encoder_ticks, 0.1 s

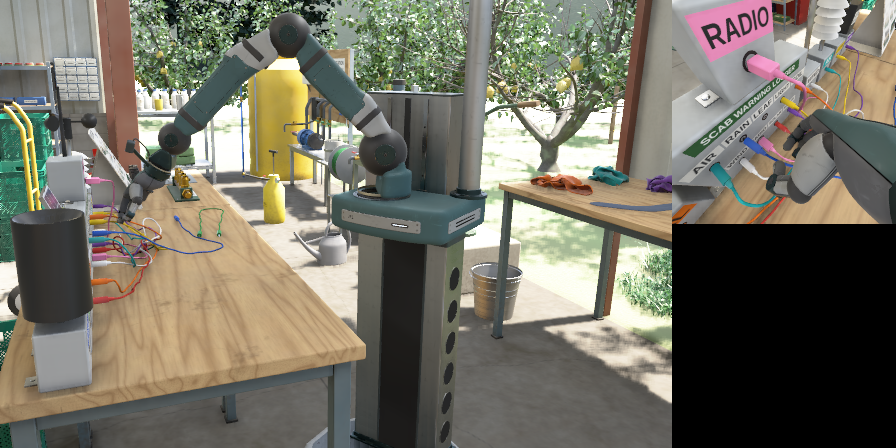R joints 53 34 103 12 71, 459 -469 120, 60 14 -78, -28 -89 -37, 11, tips 18 29 107, 17 65 108, 6 44 74. Torso joints 657. Base. Camera 1286 722 482, -79 -55 -25, -57 82 1
2651,2432,3220,2179,2851,11,18,29,107,17,65,108,6,44,74,657,0,0,2048

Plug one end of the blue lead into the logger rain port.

2648,2442,3215,2176,2963,11,18,29,107,17,65,108,6,44,75,657,0,0,2048
